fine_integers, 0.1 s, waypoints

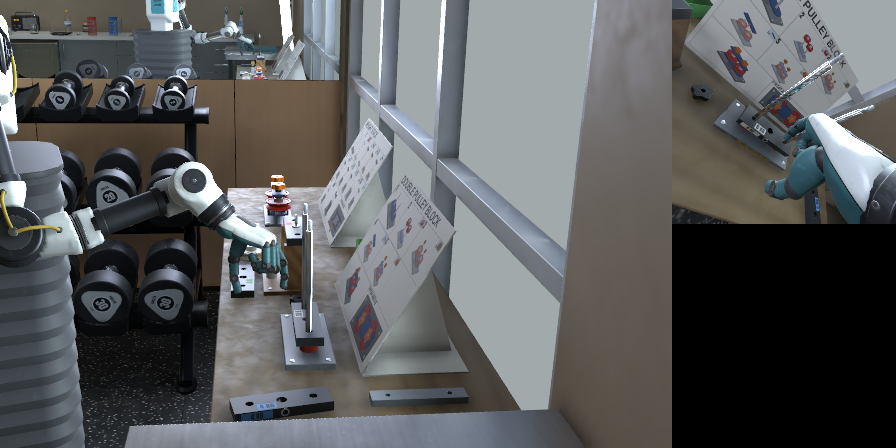R 457 -426 121, 4 -19 -98, 94 -31 10, 47, tips 15 5 124, 15 89 125, 7 43 74, -10 40 66, -21 39 59. Base. Camera 68 -1729 661, 36 88 -30, 93 -37 2
45722,-42625,12073,24056,17215,-1232,4663,1471,451,12439,1501,8880,12546,657,4348,7381,-1002,4045,6612,-2099,3946,5944,0,0,0

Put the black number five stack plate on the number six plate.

45722,-42625,16073,23573,14413,1295,4655,1476,417,12437,1504,8904,12545,659,4331,7305,-1008,4036,6593,-2136,3943,5875,5,-29,-4
